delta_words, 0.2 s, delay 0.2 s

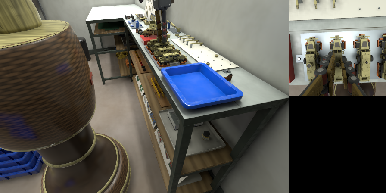R 79 198 680, 11 99 3, 22 0 -98, 13. Base. Camera 1052, -2 62 78, 100 4 0

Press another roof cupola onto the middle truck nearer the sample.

R down 4 near 1 close 6 B500500500
